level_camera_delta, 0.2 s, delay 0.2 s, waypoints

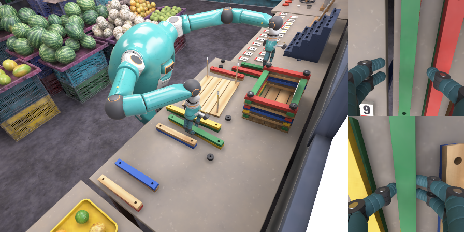R 16 755 688, -1 100 0, -64 -1 -77, 22, tips 0 -20 145, 12 20 146, -12 20 146. L 484 718 1141, 1 100 1, -58 1 -82, 62, tips 0 40 145, 12 -39 147, -12 -39 147. Base. Camera 1585, -7 69 72, 99 10 0

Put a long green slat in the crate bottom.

R501466503500501500486t500519492i500484494m500484494 L500500500500500500501t500500500i500500500m500500500 B501501500
